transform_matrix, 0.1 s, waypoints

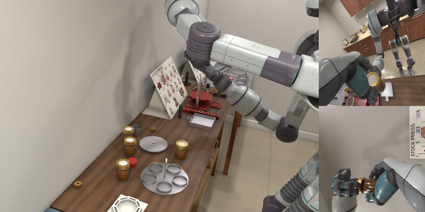R 618 -210 447, 24 67 71, 94 -34 1, 48, tips 20 23 153, 34 91 154, 9 92 154. L 621 -201 503, -2 1 -100, 93 37 -1, 49, tips 21 -23 153, 34 -91 155, 9 -92 155. Base. Camera 307 1305 862, 27 -86 -43, -94 -33 7
right matrix: -0.248 0.939 0.239 0.618 -0.661 -0.345 0.666 -0.210 0.708 0.007 0.706 0.447; gripper: 0.048; thumb: 0.020 0.023 0.153; index: 0.034 0.091 0.154; middle: 0.009 0.092 0.154
left matrix: -0.373 0.928 -0.019 0.621 0.928 0.373 0.009 -0.201 0.016 -0.014 -1.000 0.503; gripper: 0.049; thumb: 0.021 -0.023 0.153; index: 0.034 -0.091 0.155; middle: 0.009 -0.092 0.155
base: 0.000 0.000 0.000

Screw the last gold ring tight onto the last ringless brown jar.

right matrix: -0.246 0.940 0.238 0.617 -0.649 -0.342 0.680 -0.210 0.720 0.013 0.694 0.447; gripper: 0.036; thumb: 0.020 0.022 0.153; middle: 0.009 0.092 0.155
left matrix: -0.375 0.927 -0.010 0.621 0.927 0.375 0.014 -0.201 0.017 -0.004 -1.000 0.504; gripper: 0.034; thumb: 0.021 -0.058 0.144; index: 0.031 -0.074 0.151; middle: 0.008 -0.076 0.150
base: 0.000 0.000 -0.001
